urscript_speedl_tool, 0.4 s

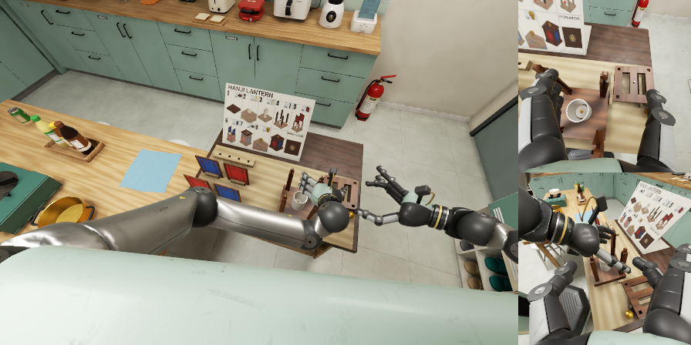R 313 545 249, -78 37 50, 53 -2 85, 85, tips 0 -52 145, 23 100 131, 0 50 147, -23 100 131. L 226 640 341, 19 66 73, 97 1 -26, 126, tips 0 75 145, 23 -74 147, 0 -73 147, -23 -74 147. Base. Head 6 58. Camera 850, 0 85 52, 100 0 0

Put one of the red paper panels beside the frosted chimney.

speedl(in_tool([0.000, 0.000, 0.000, 0.00, 0.00, 0.00]), a=5) # right
rq_move(83) # right
set_thumb([0.000, 0.000, 0.000]) # right
set_index([0.000, 0.000, 0.000]) # right
set_middle([0.000, 0.000, 0.000]) # right
set_ring([0.000, 0.000, 0.000]) # right
speedl(in_tool([0.112, -0.041, 0.028, -0.06, 0.24, 0.43]), a=5) # left
rq_move(47) # left
set_thumb([0.000, -0.033, 0.002]) # left
set_index([0.000, 0.034, 0.001]) # left
set_middle([0.000, 0.034, 0.002]) # left
set_ring([0.000, 0.034, 0.002]) # left
set_base([0.000, 0.000, 0.000])
set_head([0.00, 0.00])
